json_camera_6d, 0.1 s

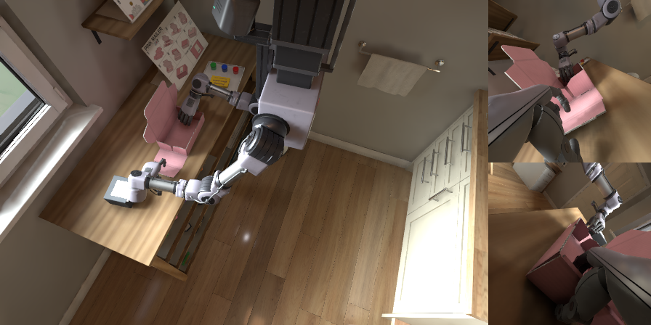R -292 -236 1565, -28 43 86, -33 80 -50, 50, tips 15 15 124, 24 80 125, 5 79 125, -14 80 122, -35 80 110. L -401 46 1411, 8 12 99, -16 98 -11, 30, tips 15 -15 108, 24 -78 110, 5 -43 74, -11 -40 66, -27 -38 60. Base. Camera 1286, -2 -47 -88
{"right": {"position": [-0.292, -0.236, 1.565], "rotation": [0.904, 0.419, 0.082, -0.326, 0.802, -0.501], "gripper": 0.050, "thumb": [0.015, 0.015, 0.124], "index": [0.024, 0.080, 0.125], "middle": [0.005, 0.079, 0.125], "ring": [-0.014, 0.080, 0.122], "little": [-0.035, 0.080, 0.110]}, "left": {"position": [-0.401, 0.046, 1.411], "rotation": [0.984, 0.149, -0.097, -0.159, 0.982, -0.105], "gripper": 0.030, "thumb": [0.015, -0.015, 0.108], "index": [0.024, -0.078, 0.110], "middle": [0.005, -0.043, 0.074], "ring": [-0.011, -0.040, 0.066], "little": [-0.027, -0.038, 0.060]}, "base": [0.000, 0.000, 0.000]}

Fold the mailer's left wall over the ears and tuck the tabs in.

{"right": {"position": [-0.288, -0.227, 1.573], "rotation": [0.907, 0.414, 0.076, -0.325, 0.804, -0.498], "gripper": 0.049, "thumb": [0.016, 0.018, 0.124], "index": [0.023, 0.085, 0.125], "middle": [0.005, 0.080, 0.125], "ring": [-0.014, 0.080, 0.122], "little": [-0.035, 0.081, 0.110]}, "left": {"position": [-0.397, 0.038, 1.420], "rotation": [0.984, 0.147, -0.099, -0.153, 0.987, -0.050], "gripper": 0.030, "thumb": [0.015, -0.015, 0.108], "index": [0.024, -0.078, 0.110], "middle": [0.005, -0.043, 0.074], "ring": [-0.011, -0.040, 0.066], "little": [-0.027, -0.038, 0.060]}, "base": [0.000, 0.000, 0.000]}
